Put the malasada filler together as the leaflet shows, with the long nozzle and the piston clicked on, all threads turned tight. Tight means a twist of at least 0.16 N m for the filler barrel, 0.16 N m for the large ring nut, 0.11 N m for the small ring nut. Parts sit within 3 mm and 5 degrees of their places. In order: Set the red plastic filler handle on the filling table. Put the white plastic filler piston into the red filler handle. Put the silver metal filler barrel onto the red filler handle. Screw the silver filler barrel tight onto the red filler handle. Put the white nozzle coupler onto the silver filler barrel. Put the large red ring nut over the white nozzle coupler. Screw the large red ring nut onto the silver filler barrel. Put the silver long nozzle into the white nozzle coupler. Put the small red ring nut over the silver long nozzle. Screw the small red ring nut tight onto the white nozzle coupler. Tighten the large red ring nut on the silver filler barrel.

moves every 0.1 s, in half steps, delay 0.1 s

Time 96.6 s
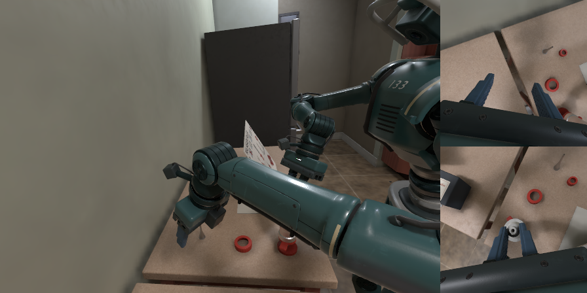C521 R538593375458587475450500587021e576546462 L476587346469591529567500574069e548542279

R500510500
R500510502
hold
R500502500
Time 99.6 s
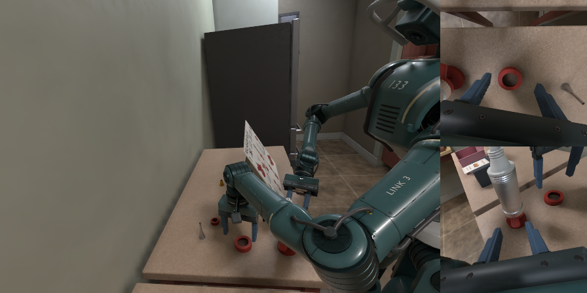C521 R550619390458550425413501549042e606565494 L504625380498600502404497529079e536567310

L504520504500476498500
L500506500500494500500
hold
L500498500500500500500
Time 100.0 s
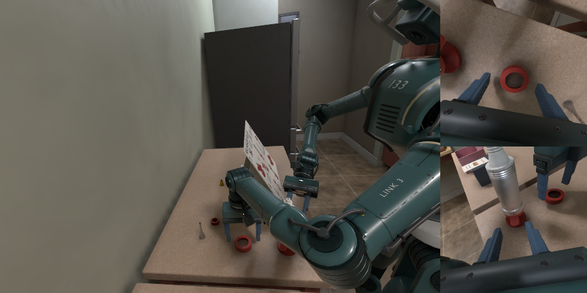C521 R550619390458550425413501549042e606565494 L505630382500600501400500507082e536570313

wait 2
R493510489
R486522475500500500495 L500502500500500500496
R481530468 L498516502
R479530468 L498530502500500500497
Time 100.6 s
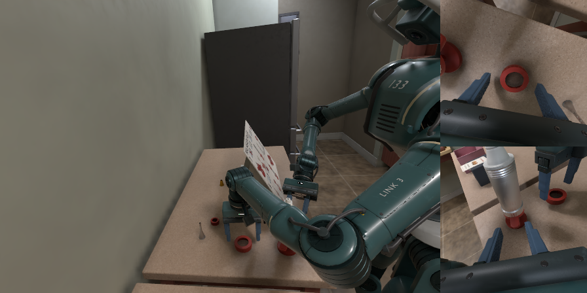C521 R548622388458550425413501549037e604568492 L505630382500600501400500507078e536570313

R481524474 L498532502
R488516481 L498524504
R495508490 L500514502
R498502498 L500504500
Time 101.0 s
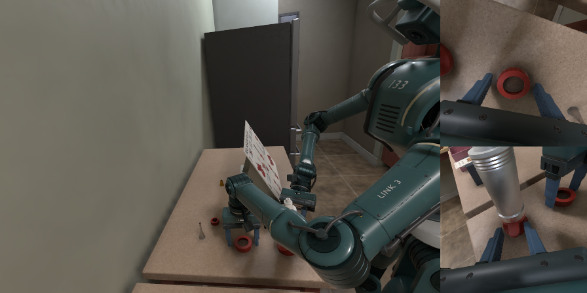C521 R544627382458550425413501549037e601572485 L505636383500600501400500507075e537572315

hold
R500500500500500500463 L500500500500500500460
L500500500500500500460
L500500500500500500460
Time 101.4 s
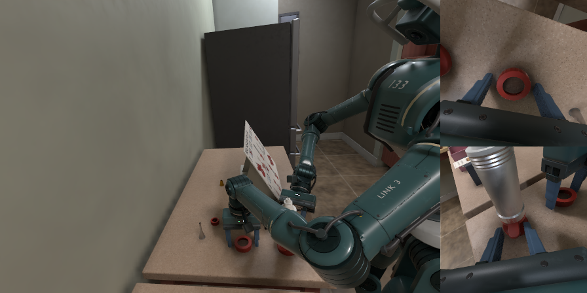C521 R544627381458550425413501549032e601572485 L505637383500600501400500507074e537572315

L500500500500500500460
L500500500500500500460
L500500500500500500490
L500496500500500500490
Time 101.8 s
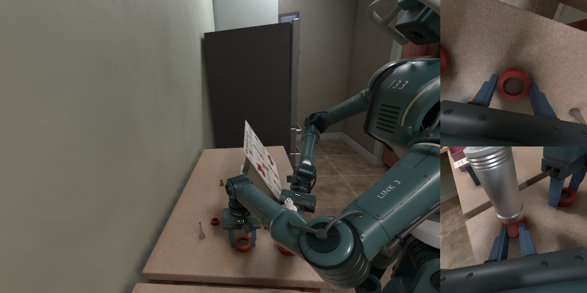C521 R544627381458550425413501549019e601573485 L505637383500600501400500507056e537572315

L502478500500500500490
L504458500500502500500
L514438497500506500500
L524420496500510500500e488468479
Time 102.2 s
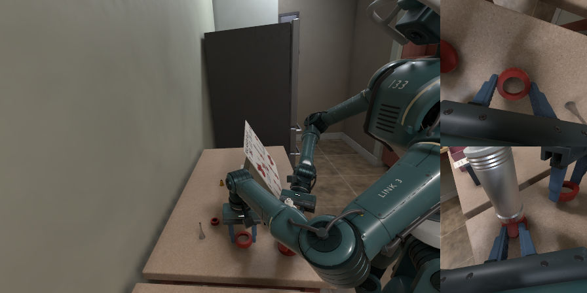C521 R544627381458550425413501549019e601573485 L506630382500600501400500509056e537571314

L532412495500514500500
L538408494500516498500
L538406494500516498500
L538408494498516498500
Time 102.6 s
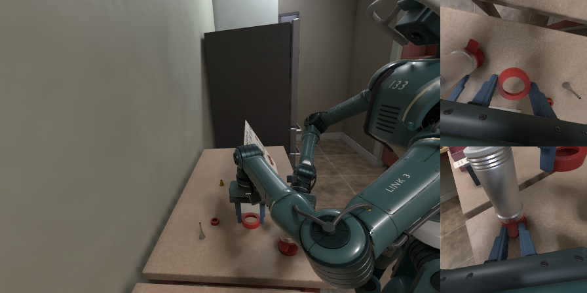C521 R544627381458550425413501549019e601573485 L513610381500600501402500519056e534564309

L540408494498516498500
L543410492500518500500e487456491
L559426490500518500500e488442481
L577448489500518498500e492438477
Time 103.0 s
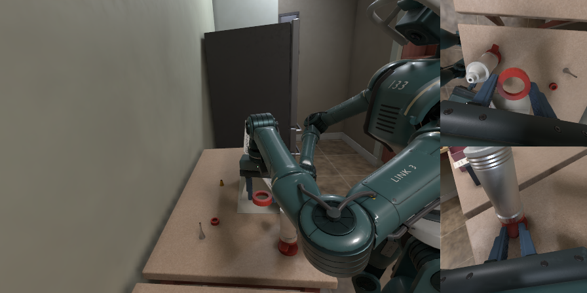C521 R544627381458550425413501549019e601573485 L522591379499600501405499532056e532556307

L583474488500516498500e496452480
L577494487500514498500
L553512491500512498500
L528524495500508498500
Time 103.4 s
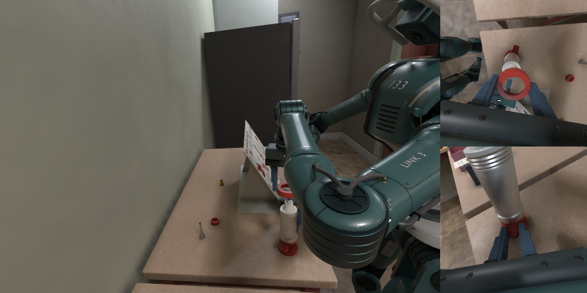C521 R544627381458550425413501549019e601573485 L539586377499600501410499543056e531547303

L510518499
L502506502
hold
hold
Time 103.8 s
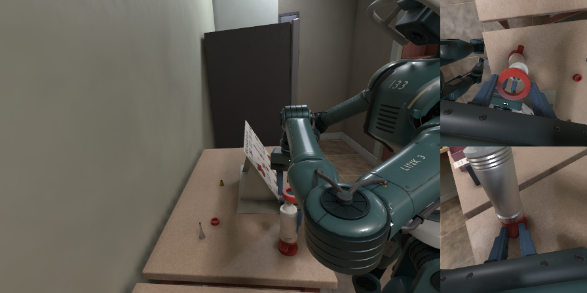C521 R544627381458550425413501549019e601573485 L541589376500600501411500545056e532548302

L490502501
L482506500
L486516499
L494526501
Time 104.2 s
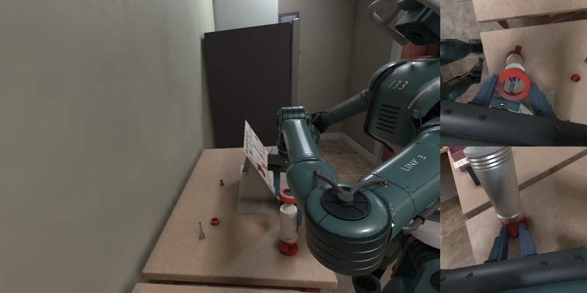C521 R544627381458550425413501549019e601573485 L539590376500600501411500545056e532548302

L500536500
L500544500
L500536500
L500524500
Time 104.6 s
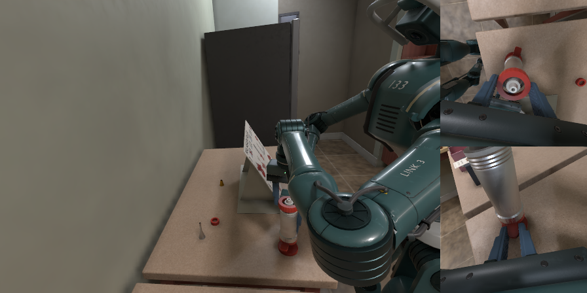C521 R544627381458550425413501549019e601573485 L539598377500600500411500545056e533551301

L500512500
L500504500
hold
hold
L500502500500546500506
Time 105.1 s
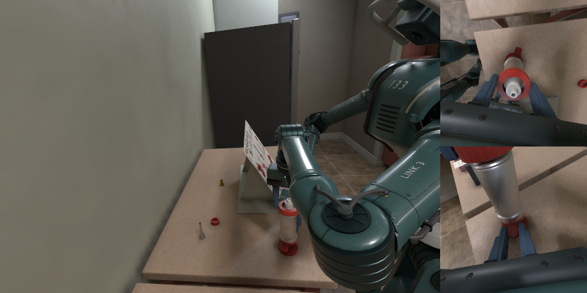C521 R544627381458550425413501549019e601573485 L539600377500600501411500545056e534553301

L500504500500592500500
L500504500500604500500e498488498
L500506500500606502500
L500506500500606502500
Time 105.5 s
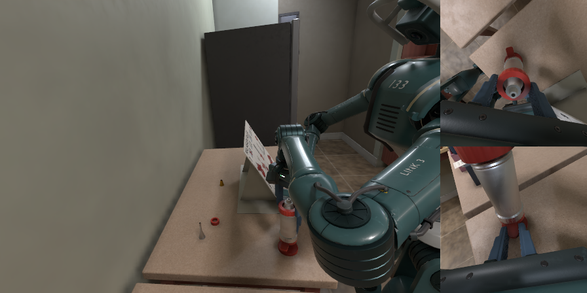C521 R544627381457550425413501549019e601573485 L539600377500600500456500590056e533551301

L500506500500606500500
L500506500500608500500
L500506500500608500500
L500506500500606500500e498490498
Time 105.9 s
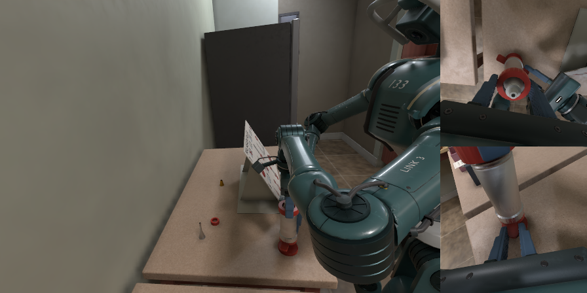C521 R544627381457550425413501549019e601573485 L539600376500600500535500594056e533550301

L500506500500606500500
L500506500500608500500
L500506500500606500500
L500506500500606500500
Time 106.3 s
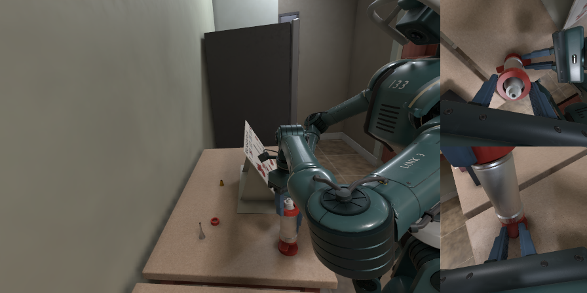C521 R544627381457550425413501550019e601573485 L539601376500600500592500539056e532548301

L500506500500608500500e498488500
L500506500500608500500
L500506500500606500500
L500506500500606502500
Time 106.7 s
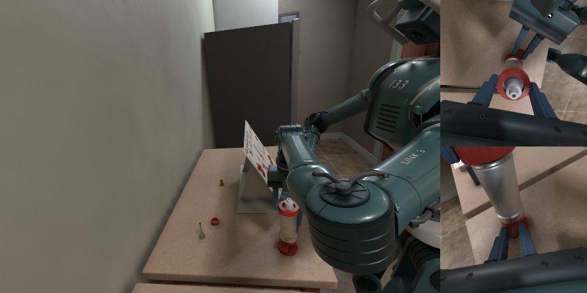C521 R544627381457550425413501550019e601573485 L539601376500600500591500459056e532546301

L500506500500606502500
L500504500500606500500
L500504500500608500500
L500504500500608500500e498490500
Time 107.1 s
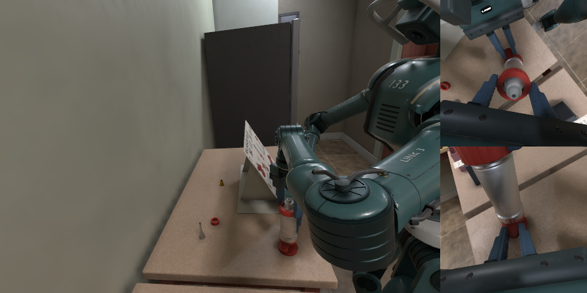C521 R544627381457550425413501549019e601573485 L539601376500600500533500406056e532545301

L500504500500606500500
L500504500500606500500
L500504500500608502500
L500504500500606502500
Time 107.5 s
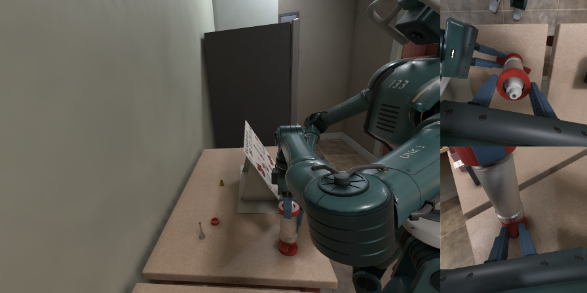C521 R544627381457550425413501549019e601573485 L539601376500600500454500411056e531543301

L500504500500606500500
L500504500500608500500e498490502
L500504500500600500500
L500504500500562500500
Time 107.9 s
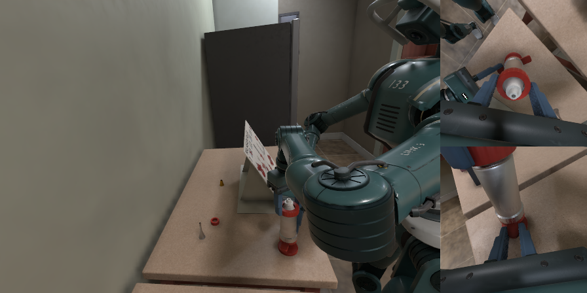C521 R544627381457550425413501550019e601573485 L539601377500600501404500472056e531541301

hold
hold
hold
L500504500500500500510
hold
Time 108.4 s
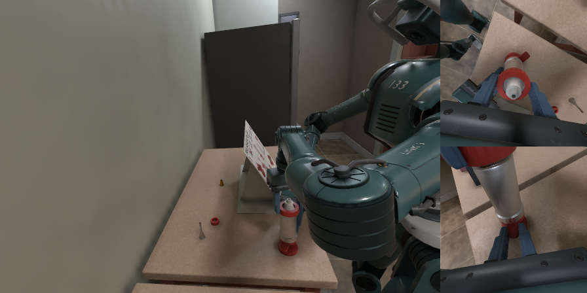C521 R544627381457550425413501550019e601573485 L539601377500600501401500489056e531541301

hold
hold
L500498500500476500500
L500496500500432500500
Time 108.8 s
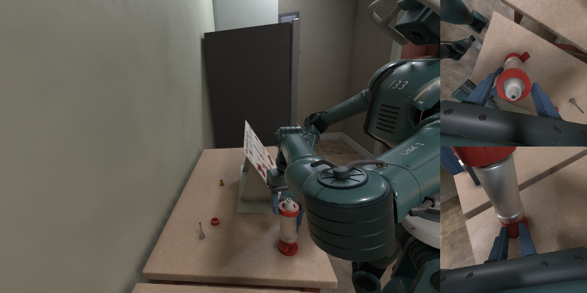C521 R544627381458550425413501549019e601573485 L539602377500600501401500490066e531541301

L500496500500402500500
L500498500500394500500
L500500500500394500500e500502500
L500500500500394498500
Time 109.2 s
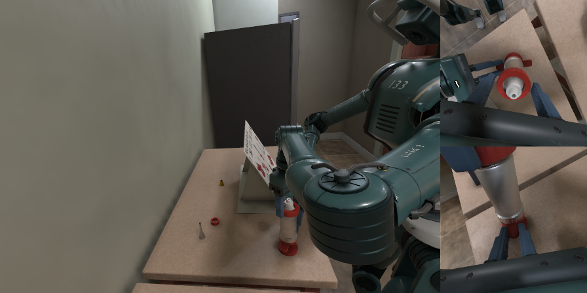C521 R544627381458550425413501549019e601573485 L539601377500600501427500431066e531542301

L500500500500394498500
L502500500500394500500
L500500500500394500500
L500500500500394500500e500502498
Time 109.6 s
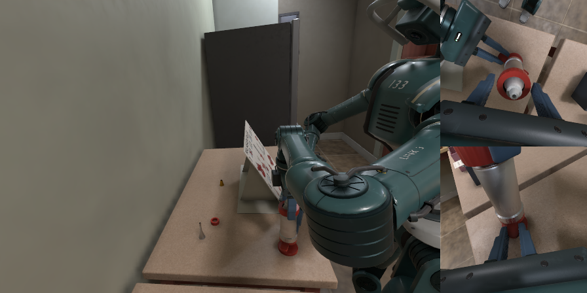C521 R544627381458550425413501549019e601573485 L539601377500600500500500400066e532544301

L500500500500394500500
L500500500500394500500
L500500500500394500500
L500500500500394500500
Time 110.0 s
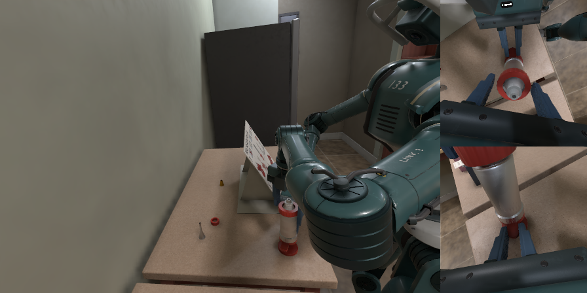C521 R544627381458550425413501549019e601573485 L539601377500600500573500431066e532545301

L500500500502394500500
L500502500502394500500e502500500
L500500500500394500500
L500500500500394500500
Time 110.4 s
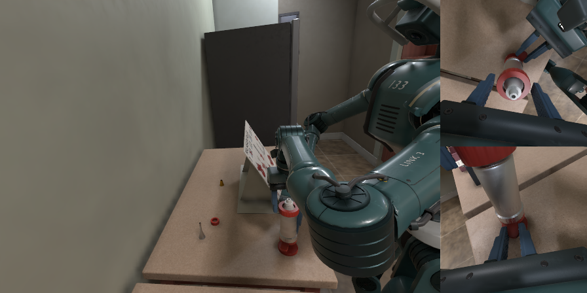C521 R544627381458550425413501549019e601573485 L539601376500600501600500506066e532546301

L500500500500394500500
L500500500500394500500
L500500500500394500500
L500500500500394500500
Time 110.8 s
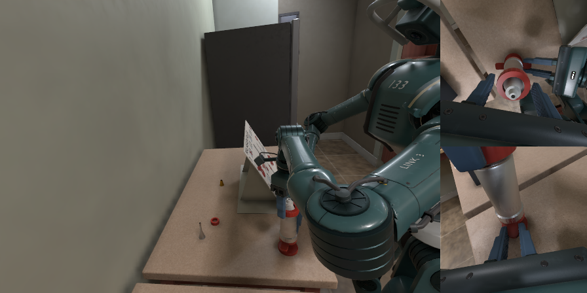C521 R544627381458550425413501549019e601573485 L539601377500600501564500577066e532548301

L500500500500394500500
L500500500500394500500e500502500
L500502500500392500500
L500500500500392500500
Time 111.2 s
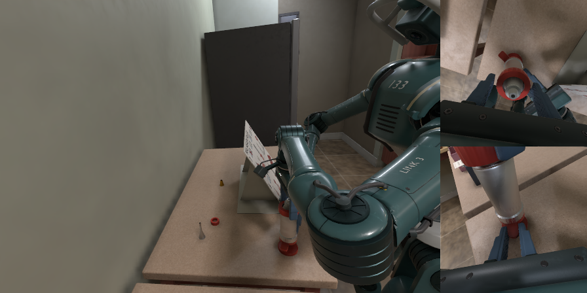C521 R544627381458550425413501549019e601573485 L539601377500600500488500599066e533550301

L500500500500394500500
L500500500502394500500
L500500500502418500496
L500500498500462498500
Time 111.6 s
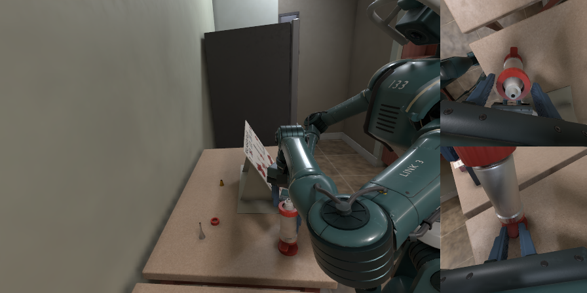C521 R544627381458550425413501549019e601573485 L539601377500600501419499558066e533552301

L500500500500492498496
L500500500500500500500
L500500500500500500496
hold
